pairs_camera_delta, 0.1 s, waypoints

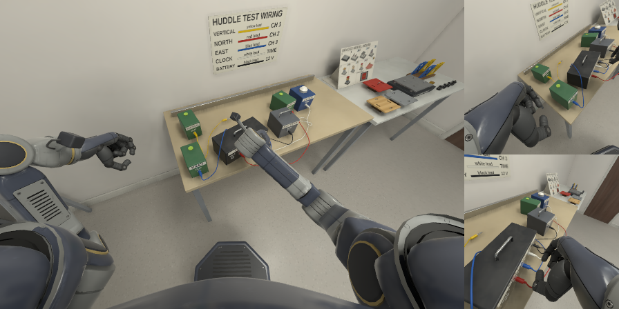R 83 -49 677, -25 25 94, 81 -48 34, 9, tips 18 30 106, 18 64 108, 6 43 74, -10 40 66, -21 39 60. L -304 15 471, 34 54 77, 2 81 -58, 9, tips 18 -30 106, 18 -64 108, 6 -43 74, -10 -40 66, -22 -39 60. Base. Camera 700, 0 -59 -81

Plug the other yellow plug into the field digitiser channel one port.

R: position x=-1 y=-2 z=+5 rotation rx=-0.3 ry=+0.8 rz=-0.4 grip=+1 thumb thumb_x=+0 thumb_y=+0 thumb_z=+0 index index_x=+0 index_y=+0 index_z=-1 middle middle_x=+0 middle_y=+0 middle_z=+0 ring ring_x=+0 ring_y=+0 ring_z=+0 little little_x=+0 little_y=+0 little_z=+0 | L: position x=+0 y=-3 z=+4 rotation rx=-0.1 ry=-0.1 rz=-0.3 grip=+1 index index_x=+0 index_y=+0 index_z=+0 middle middle_x=+0 middle_y=+0 middle_z=+0 ring ring_x=+0 ring_y=+0 ring_z=+0 little little_x=+0 little_y=+0 little_z=-1 | base forward=+71 left=+11 turn_left=-5.2
